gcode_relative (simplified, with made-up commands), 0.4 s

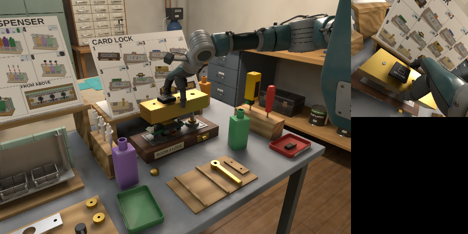R 610 79 969, 0 4 -100, 100 8 0, 72, tips 15 3 125, 24 90 125, 7 90 125, -10 43 56, -22 42 51. Camera -85 472 1288, 78 -44 -44, -50 -87 -1

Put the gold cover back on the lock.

G91 G1 X-0.1 Y0.7 Z-48.5 A0.0 B0.0 C0.0 S56.8
